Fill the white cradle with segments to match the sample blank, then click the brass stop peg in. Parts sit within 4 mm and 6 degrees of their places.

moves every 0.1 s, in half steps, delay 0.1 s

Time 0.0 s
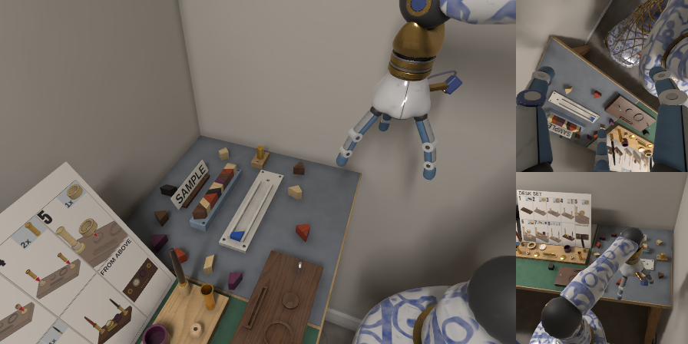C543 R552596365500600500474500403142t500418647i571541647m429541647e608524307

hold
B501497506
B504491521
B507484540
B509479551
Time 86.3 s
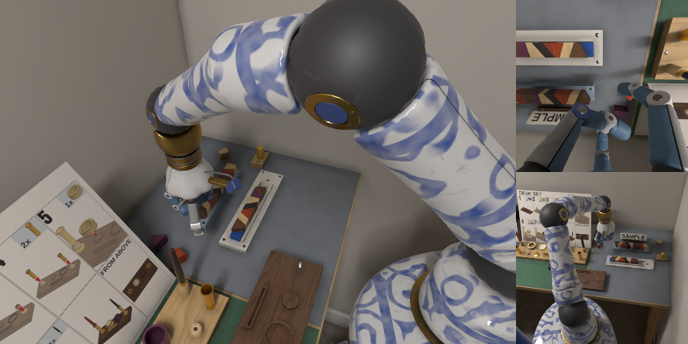C543 R462632356502600501418502443049t500528602i530517647m470517646e513529307

R458528457
R482520481
R496508496
hold
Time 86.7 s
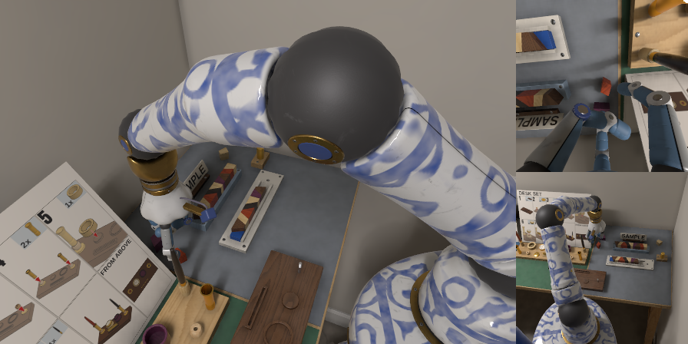C543 R456636350500600500416501446049t500528602i530517647m470517646e511532305

hold
hold
hold
R500520500500498500500
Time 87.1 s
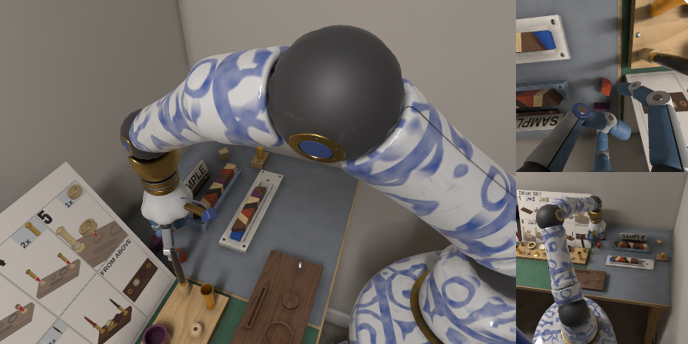C543 R456636350500600500416500446049t500528602i530517647m470517646e511532305

R499538501499496501500
R499532501
R501512501
hold
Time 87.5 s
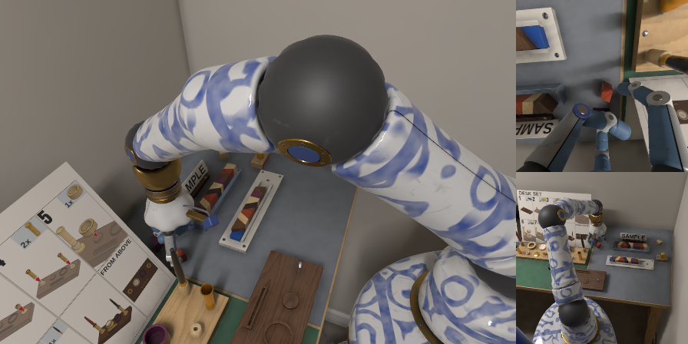C543 R456641350500600500417500445049t500528602i530517647m470517646e509534306

hold
R500500500
R500504500
R500508500
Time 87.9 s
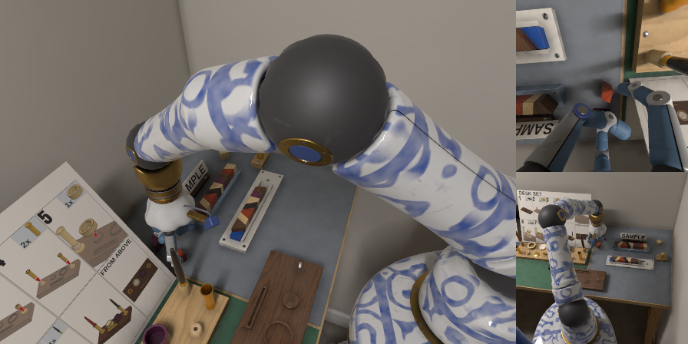C543 R456641350499600500417499445049t500528602i530517647m470517646e509534306

R500512500
R500512500
R500512500
R500510500
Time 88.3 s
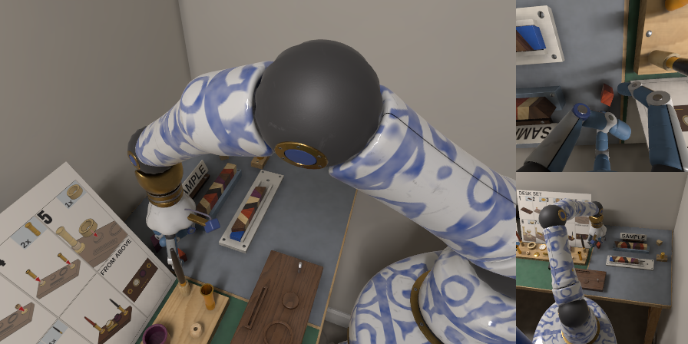C543 R456644350500600500417499445049t500528602i530517647m470517646e508536307

R500510500501500499500
R500512500
R500512500
R500508500
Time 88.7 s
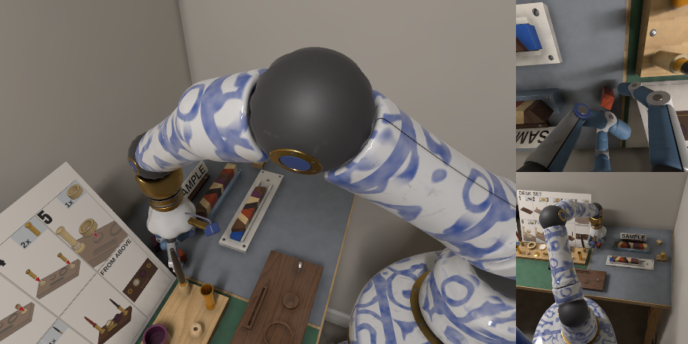C543 R456646350500600500417500445049t500528602i530517647m470517646e507537307

hold
hold
hold
Ri495497500m505497500
Ri488493500m511494500
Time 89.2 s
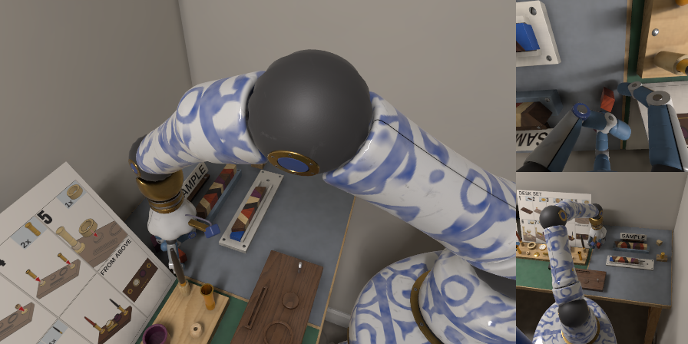C543 R456647350500600500417500445048t500528602i530517647m471517646e507537307

hold
hold
hold
Rm502499500
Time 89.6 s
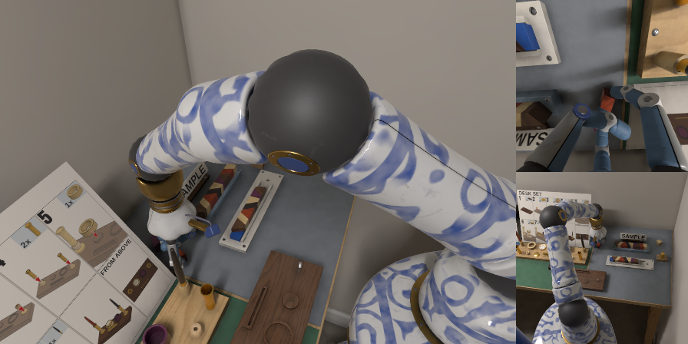C543 R456647350500600500417500445033t500528602i519511647m480511646e507537307

Rm503498500
Ri498499499m504498500
Ri497499499m505498500
Ri496499499
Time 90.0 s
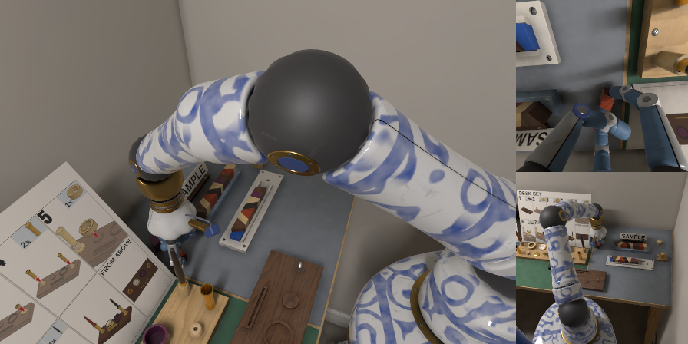C543 R456647350500600500417500445031t500528602i519510647m482510647e507537307

Ri495500499m505499499
Rm504500498
R500496500
R501474501
R507448507500498500500
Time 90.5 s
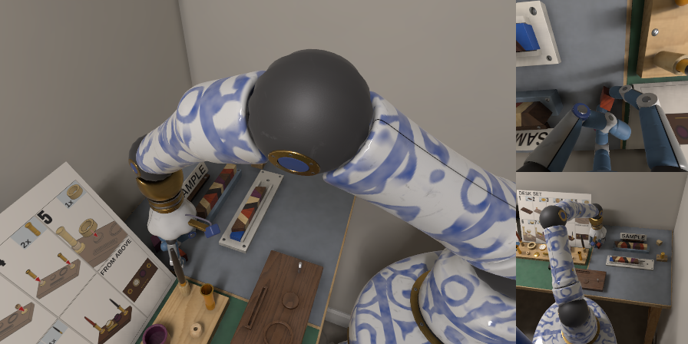C543 R456646350500600500417500445031t500528602i519511647m482510647e508536306

R524422526500490500500e534460504
R546412550500482500500e545450519
R570434579500472500500e545454537
R587466597499464499500e539466554
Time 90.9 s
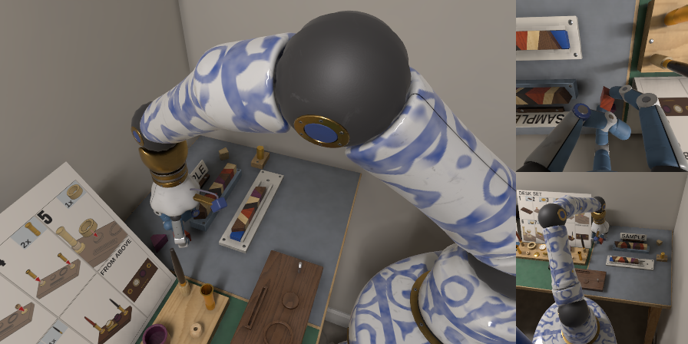C543 R463630357499600500422500437031t500528602i519511647m482510647e516527310

R593490607499460499500e533478562
R595498609501462499500
R595500606501462499500
R593504604501462499500
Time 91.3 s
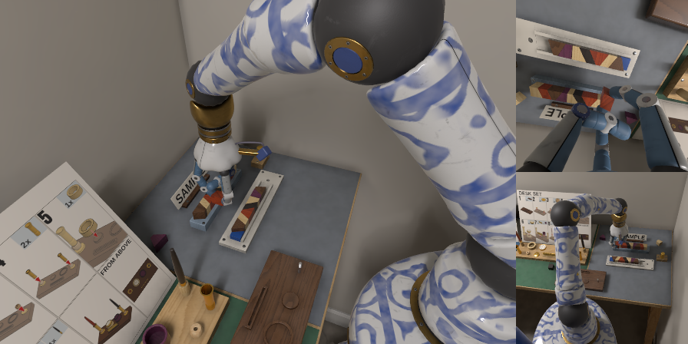C543 R482628379500600500442500418031t500528602i519511647m482510647e523523324

R588524598501466499500
R577544587501474499500
R550556554500486500500
R522552524e485524528
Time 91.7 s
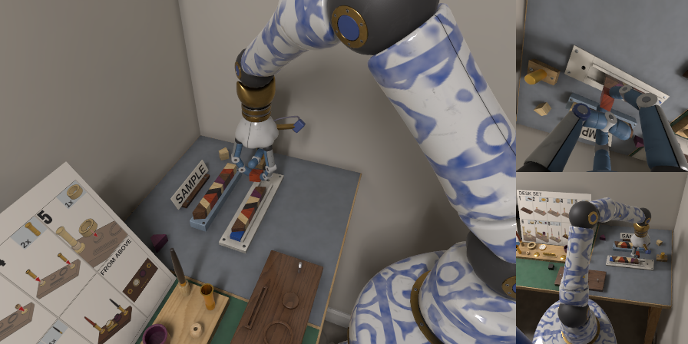C543 R499634398500600499461500408031t500528602i519511647m482510647e526526338

R505532506e486516508
hold
R500500500
hold
